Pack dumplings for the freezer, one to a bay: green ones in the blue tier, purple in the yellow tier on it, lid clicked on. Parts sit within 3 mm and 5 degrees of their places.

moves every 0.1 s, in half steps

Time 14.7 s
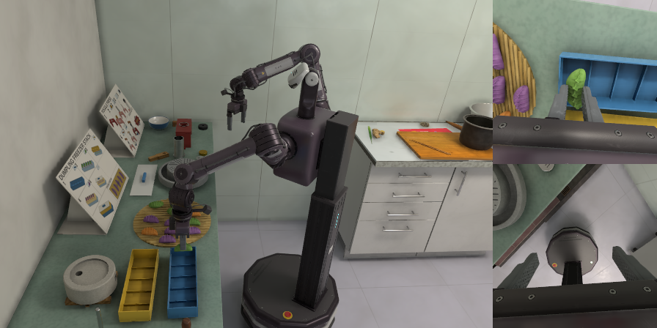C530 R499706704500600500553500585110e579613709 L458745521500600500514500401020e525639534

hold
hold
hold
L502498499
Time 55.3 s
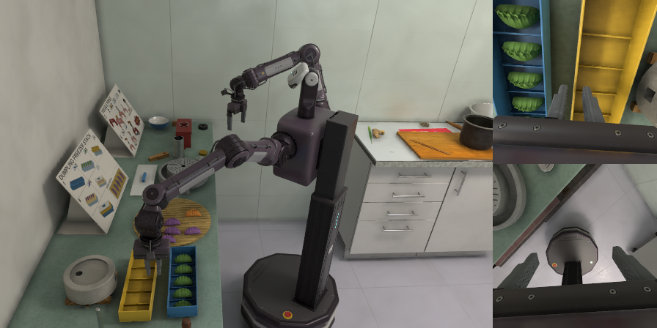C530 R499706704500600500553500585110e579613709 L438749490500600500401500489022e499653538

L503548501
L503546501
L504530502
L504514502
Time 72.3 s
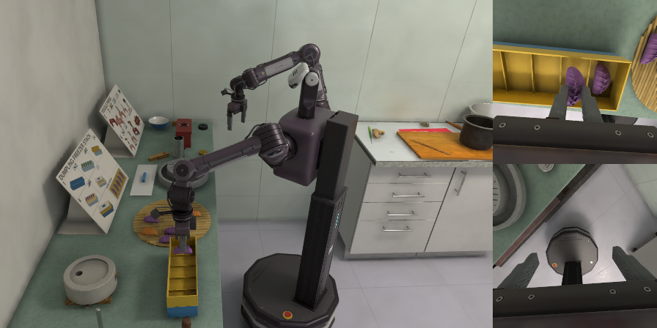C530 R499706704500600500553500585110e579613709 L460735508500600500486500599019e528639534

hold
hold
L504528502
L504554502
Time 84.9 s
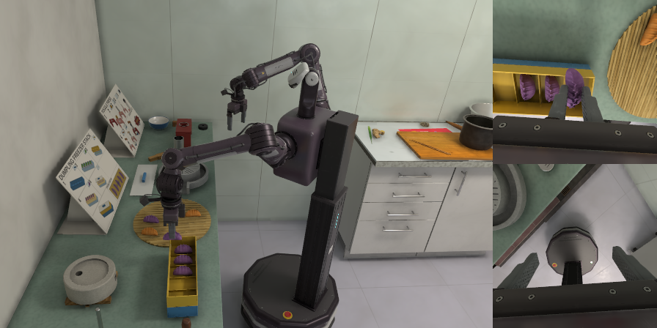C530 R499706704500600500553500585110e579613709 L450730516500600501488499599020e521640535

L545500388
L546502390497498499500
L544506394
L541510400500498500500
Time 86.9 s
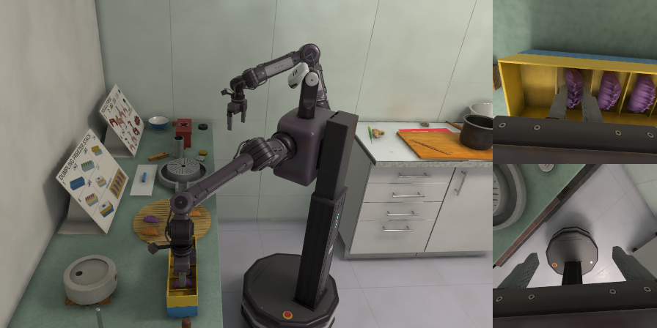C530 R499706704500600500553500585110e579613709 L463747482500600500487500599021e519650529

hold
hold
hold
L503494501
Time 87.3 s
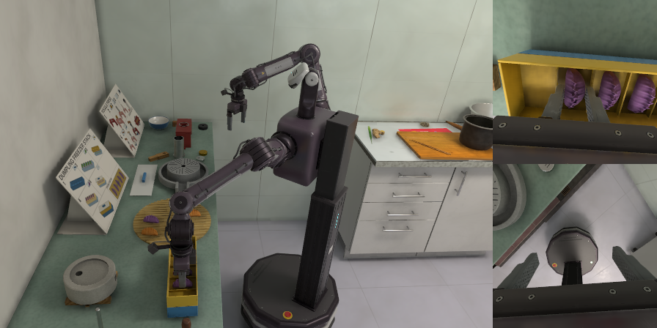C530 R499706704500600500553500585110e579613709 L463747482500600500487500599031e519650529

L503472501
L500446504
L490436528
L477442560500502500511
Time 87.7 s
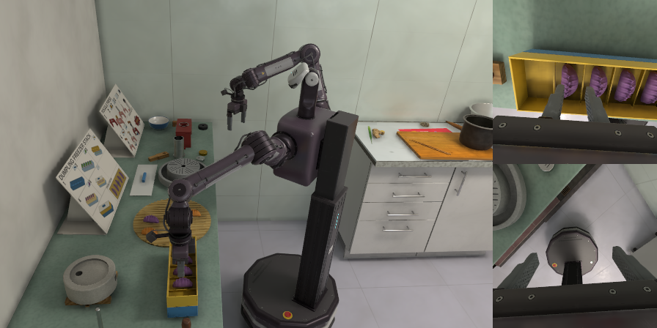C530 R499706704500600500553500585110e579613709 L461736486500600500487500599031e520645532

L462464586500504500500
L453488601500506500500
L448502607500508500500
L449508606500510500500
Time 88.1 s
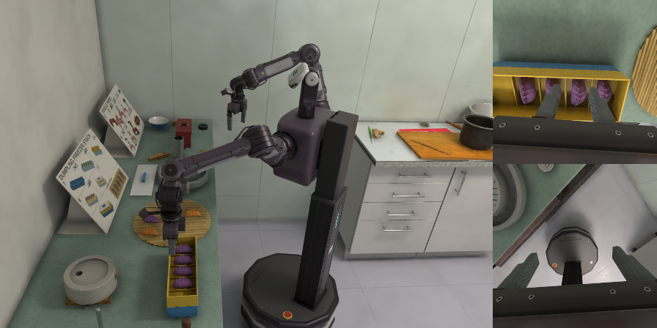C530 R499706704500600500553500585110e579613709 L452734505500600500492500600042e519641534

L450510608500510500500e471516499
L450510608500508500500
L450510608501508502500
L450512608501510502500
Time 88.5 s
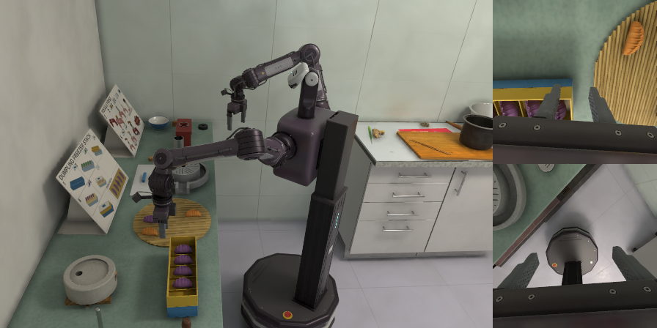C530 R499706704500600500553500585110e579613709 L438737532500600499499501600042e513645535

L450512608502510499500
L450512608502508499500
L449514606501508502500e435504539
L451514605501508502500e436494553
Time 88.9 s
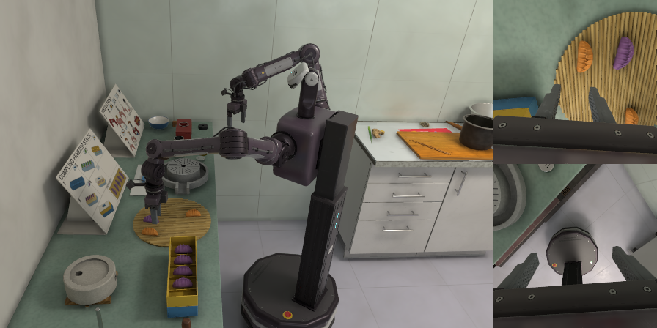C530 R499706704500600500553500585110e579613709 L427740555500600500506500600042e500648540

L454516606501508502500e435498558
L455518600501506502500e438504559
L464522580
L476522556
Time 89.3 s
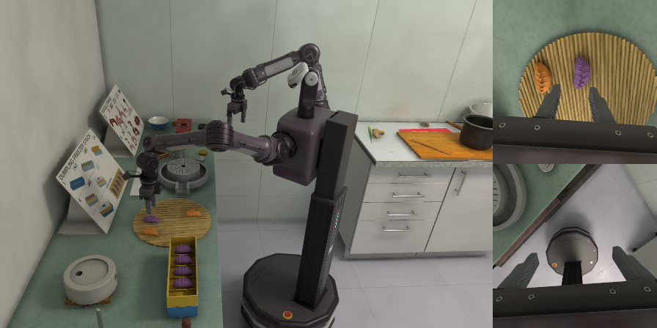C530 R499706704500600500553500585110e579613709 L418745574501600499509500600042e487648552

L488512526
L498502508
hold
hold
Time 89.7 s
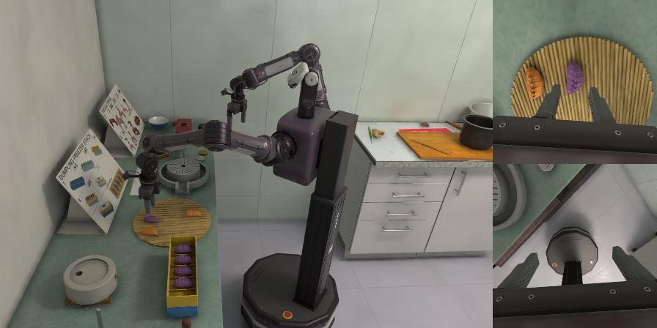C530 R499706704500600500553500585110e579613709 L417747576500600500509500600042e485649555

hold
hold
L504526500
L506552501
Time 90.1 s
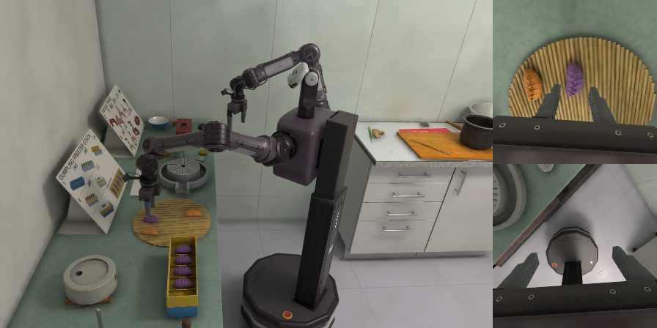C530 R499706704500600500553500585110e579613709 L417751576500600500509500600042e484650555

L506550501
L503532501
L504518500
L506510501500498500478
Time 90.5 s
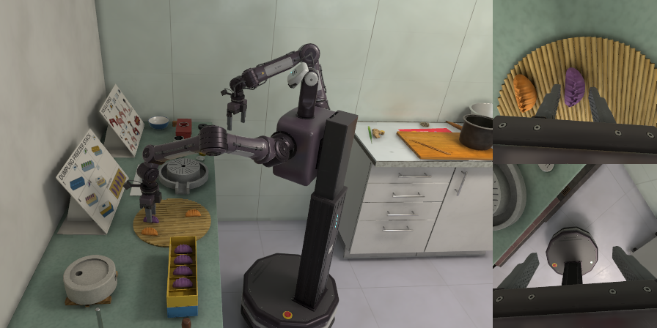C530 R499706704500600500553500585110e579613709 L417757576500600500509500600042e482653555

hold
hold
hold
hold
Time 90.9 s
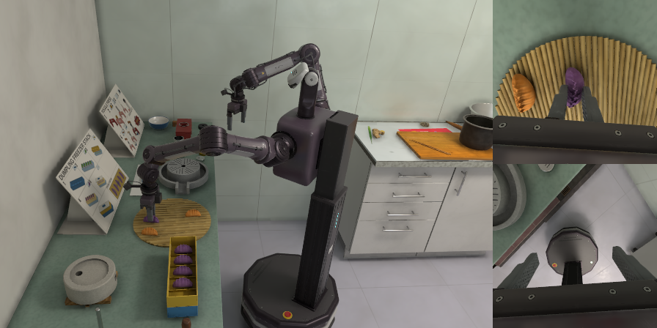C530 R499706704500600500553500585110e579613709 L417758576500600500508500600020e482653555

L503498501500500500497
hold
hold
L503492501
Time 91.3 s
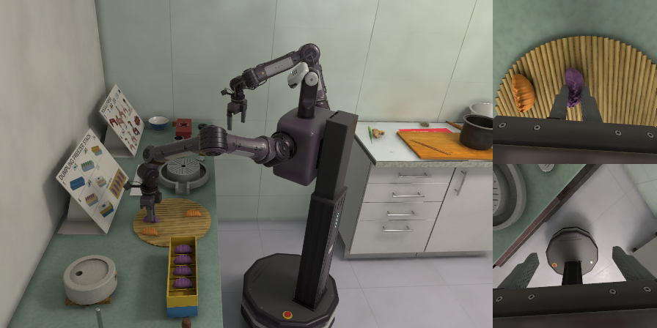C530 R499706704500600500553500585110e579613709 L417758576500600500508500600018e482653555

L503470501
L505444497
L514424477
L524418452
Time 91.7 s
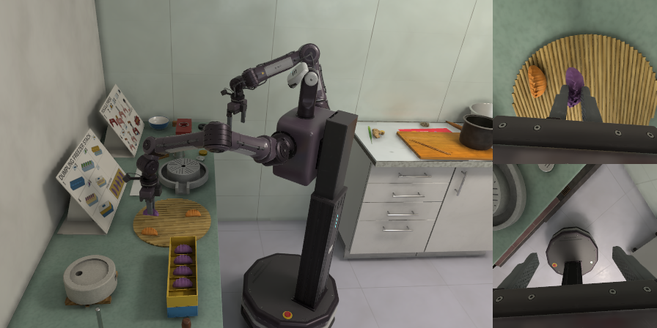C530 R499706704500600500553500585110e579613709 L418748574500600500509500600018e486649553

L537430424500498500500
L547450403500494500500
L551466394500492500500
L550472389500492500500
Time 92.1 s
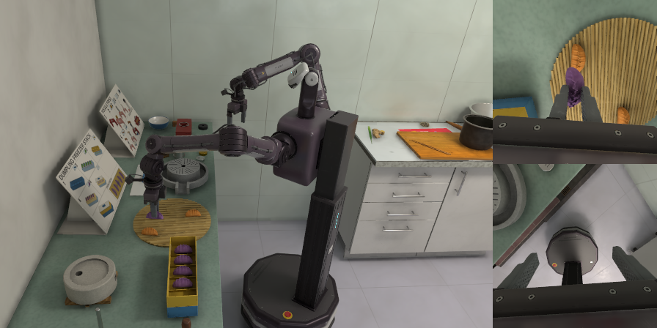C530 R499706704500600500553500585110e579613709 L428736552500600501504499600018e499646542

L552476388497492499500
L553480390497492499500
L553484390499492498500
L553488390500492500500
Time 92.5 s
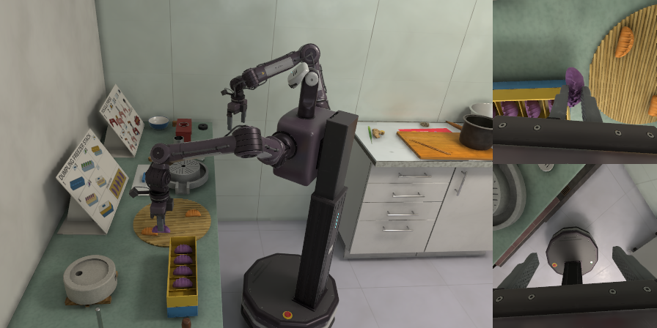C530 R499706704500600500553500585110e579613709 L437732530500600500499500600018e511644536

L552490388498492501500
L552492388498492501500
L551494391499492498500
L553496390499492498500
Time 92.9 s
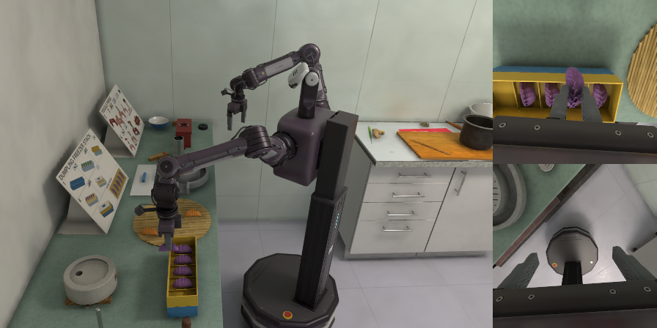C530 R499706704500600500553500585110e579613709 L450731503500600500492500600018e517642535

L553498390498492501500
L551500391498492501500
L550502392500494500500
L547506399
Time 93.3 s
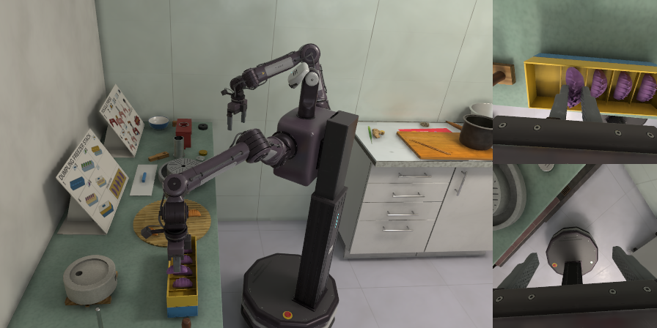C530 R499706704500600500553500585110e579613709 L460732478500600501487499599018e515645534

L537514421
L528518447
L516512473
hold
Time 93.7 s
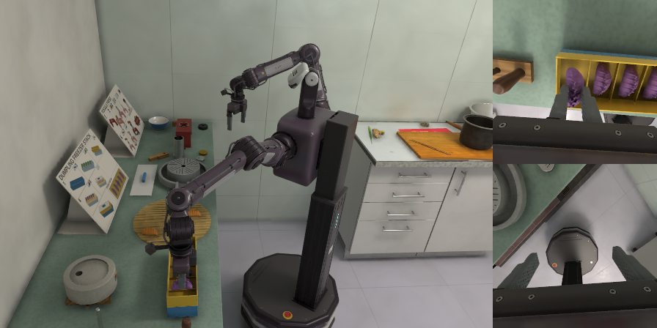C530 R499706704500600500553500585110e579613709 L465735468500600501487499599018e512651532

hold
hold
hold
hold
L504528502
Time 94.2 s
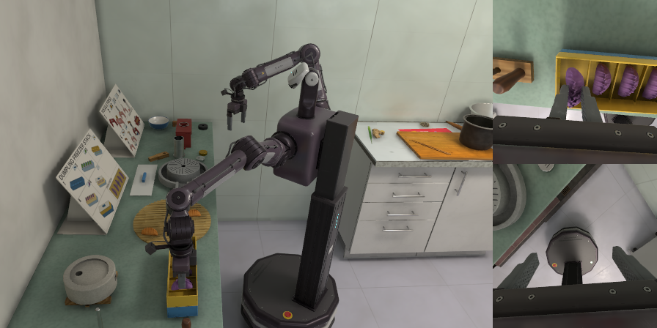C530 R499706704500600500553500585110e579613709 L465735468500600500487500599018e512651532

L504552502
L503550501
L503532501
L504518502
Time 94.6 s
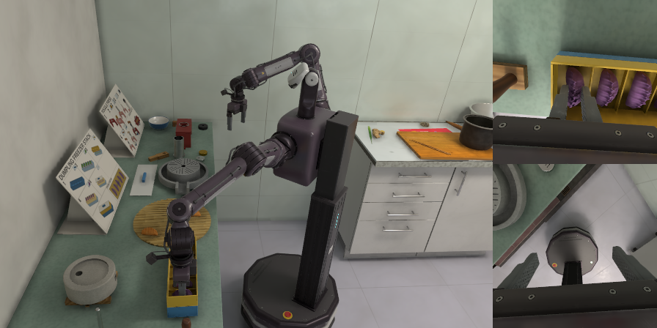C530 R499706704500600500553500585110e579613709 L465744468500600500487500599018e513655529

L504510502498500501513
hold
L503500501500500500500
hold
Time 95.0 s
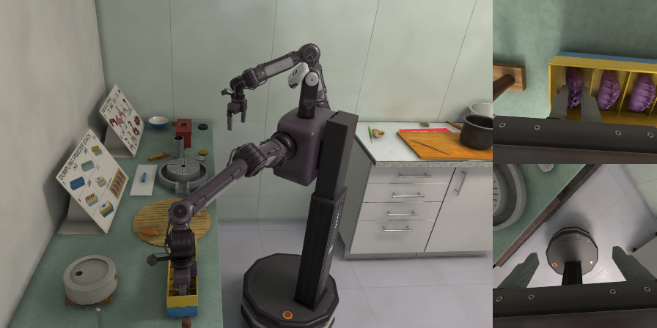C530 R499706704500600500553500585110e579613709 L465747468500600500487500599024e513656529

hold
hold
L504492502
L504470502
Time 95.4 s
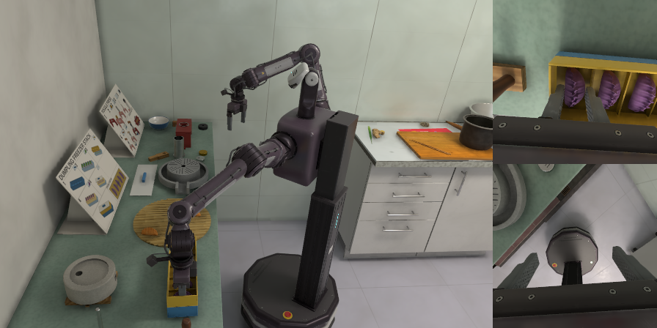C530 R499706704500600500553500585110e579613709 L465746468500600500487500599031e513656529

L500446504
L493426519
L484422541500504500503
L467446571500514500500e506462520
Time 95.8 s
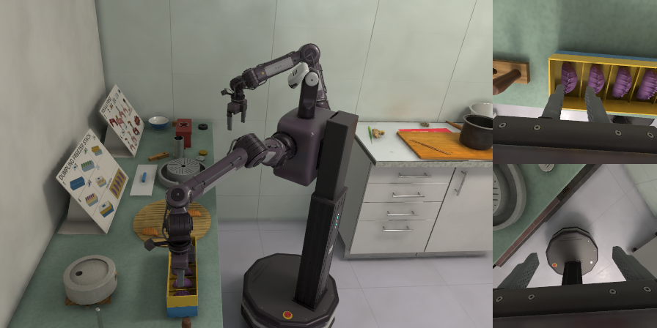C530 R499706704500600500553500585110e579613709 L463732473500600500488500599031e514647533

L453474597500524500500
L447492606500534500500
L447498606500542500500
L447502606503544501500
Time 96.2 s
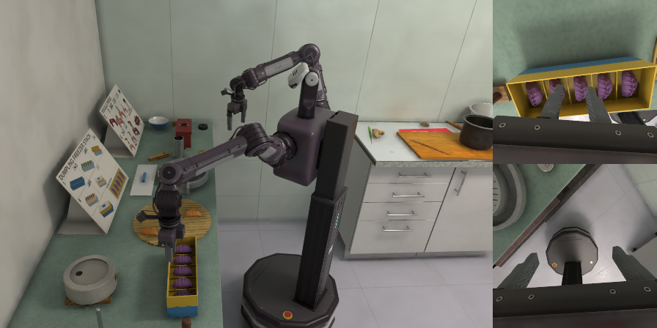C530 R499706704500600500553500585110e579613709 L451729495500600499513501599034e515640537

L449502606503544501500
L449500606500544500500
L448500607500546500500
L447502606501546502500
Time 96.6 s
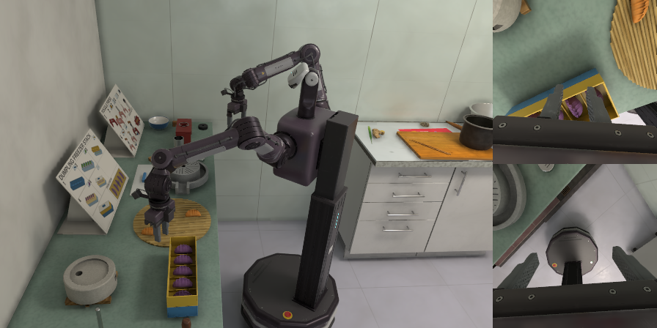C530 R499706704500600500553500585110e579613709 L441730515500600499541501591034e510637542

L447504606501544502500
L448502607500544500500
L448500607500544500500
L448500607503544501500
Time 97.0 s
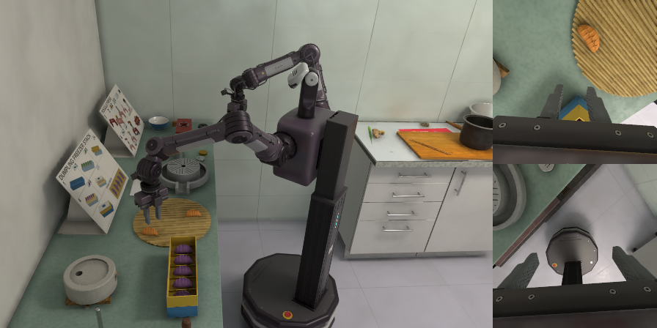C530 R499706704500600500553500585110e579613709 L427731541500600499573501569034e501636549

L448502604503540501500
L449502602501532502500
L451500598501522502500
L462500581500512500500
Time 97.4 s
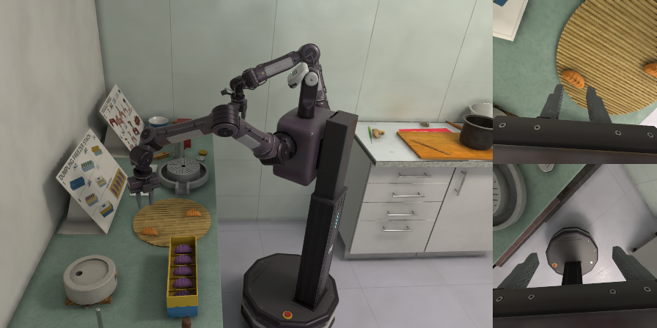C530 R499706704500600500553500585110e579613709 L415732564500600500587500549034e490636561

L472500561
L487498532
L498498508501500502500
hold
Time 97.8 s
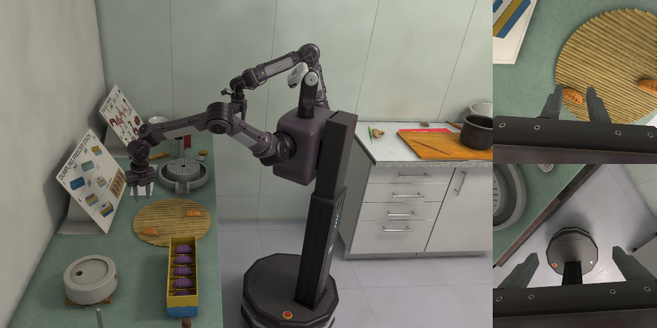C530 R499706704500600500553500585110e579613709 L411732572500600500588500547034e486637566

hold
hold
hold
B501499496
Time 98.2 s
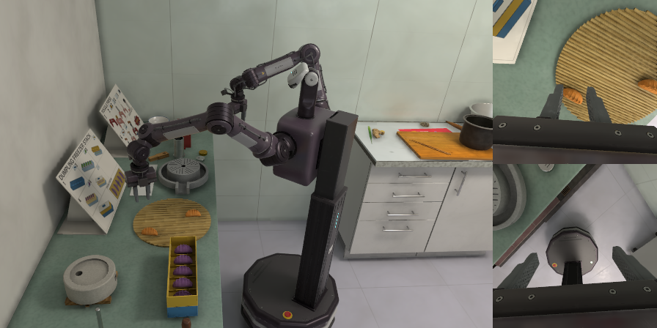C530 R499706704500600500553500585110e579613709 L411732572500600500588500547034e486637566

B506498484
B512496467
B517494452
B520491441
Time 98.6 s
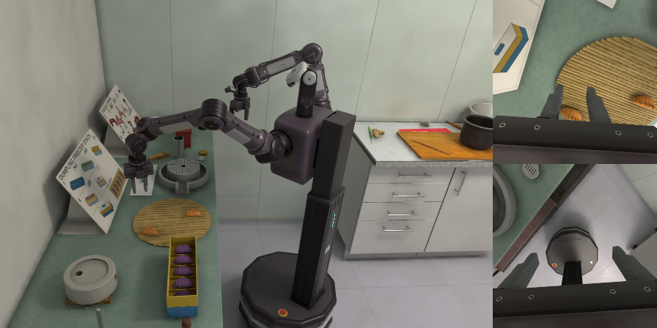C530 R503706715500600500560499580110e583613713 L403732591500600500592500539034e478637579

B523490435
B523490434
B521491438
B518493447
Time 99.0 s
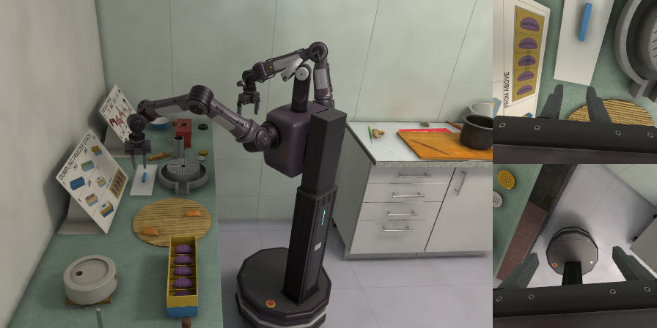C530 R515707739500600500575500566110e593613720 L393732637500600500598500520034e464637609

B514495460
B508497476
hold
hold
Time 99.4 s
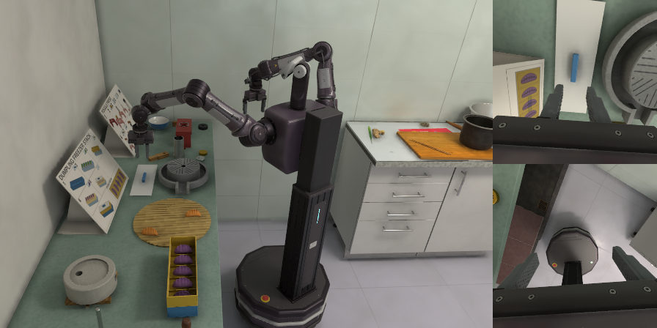C530 R521706748500600500580500560110e598613723 L391732657500600499599500511034e460637623

hold
hold
hold
hold
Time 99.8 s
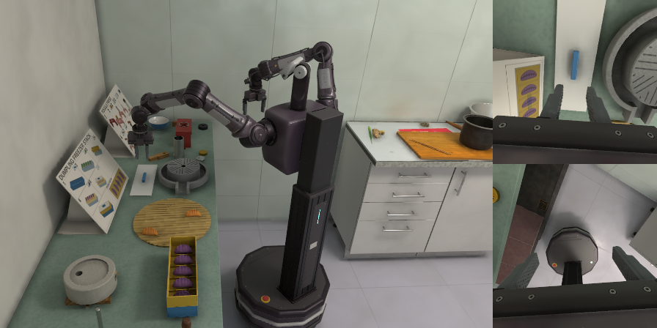C530 R521706747500600500580500560110e597613722 L391732655500600500599500512034e460637622

hold
hold
R503498498 L503516501
L503536505
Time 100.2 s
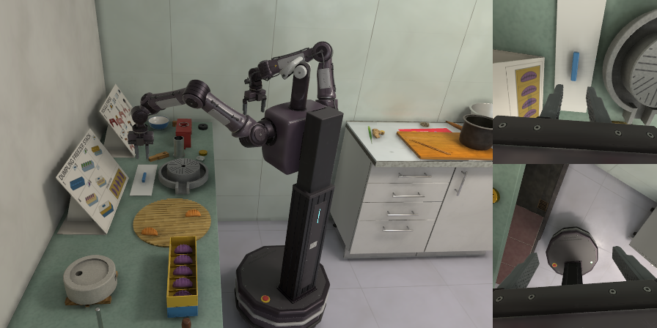C530 R521706747500600500580500560110e597613723 L391733656500600500599500512034e459638623

L504554507500502500500
L503560505
L504556502
L504542500
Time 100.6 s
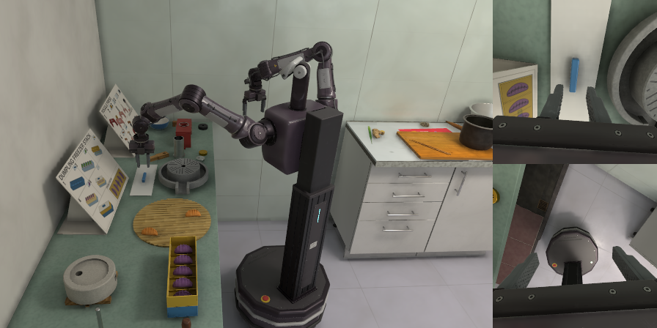C530 R521706747500600500580500560110e597613723 L391745657500600500599500511034e455643623

L504522500
hold
hold
hold
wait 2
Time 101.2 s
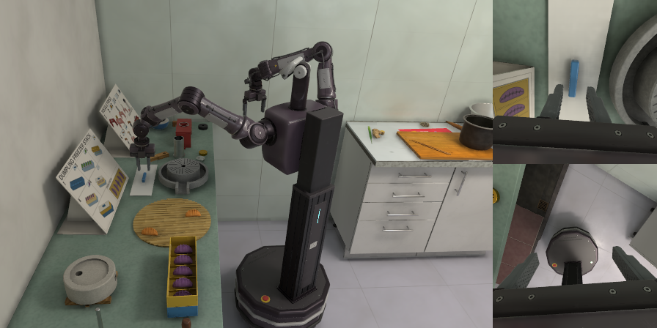C530 R521706747500600500580500560110e597613723 L391749657500600500599500511034e454645623

hold
hold
L502516499500502500500
L500536500
L500546500
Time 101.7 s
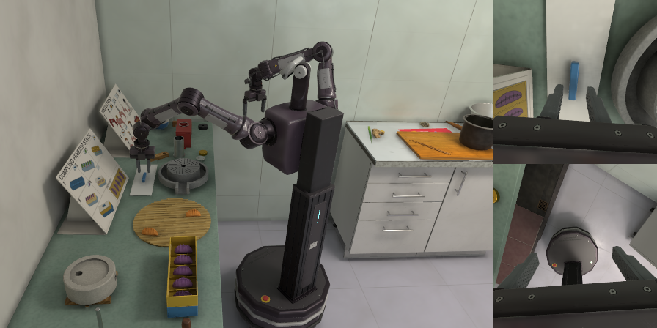C530 R521706747500600500580500560110e597613723 L391753657500600500600500510034e453647624

L500546500
L502532499
L503514498
L504506500
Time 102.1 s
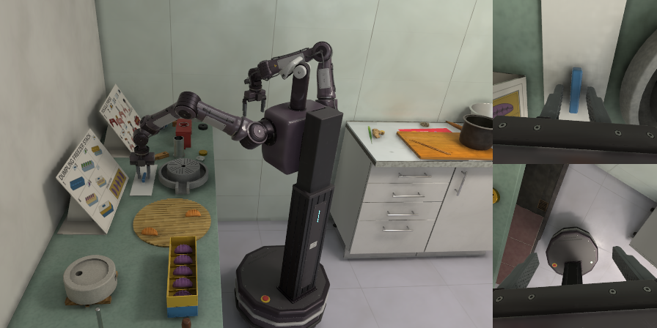C530 R521706747500600500580500560110e598613723 L390761657500600500599500510034e451651625

L504506500501500502494
L503504498
L502500499500500500500
hold
